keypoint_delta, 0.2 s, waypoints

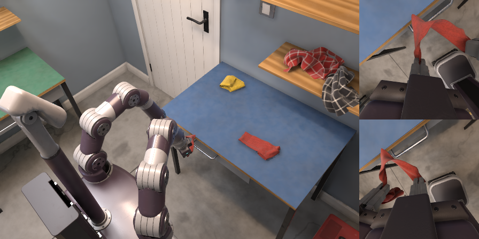R -82 1269 852, 13 96 24, 46 15 -87, 2. L -146 1283 955, 25 96 9, 0 9 -100, 5. Base. Camera 2066, -7 76 65, 100 9 0

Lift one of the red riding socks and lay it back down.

R497500495502501492498499500 L496499497499499503499500494 B490500500
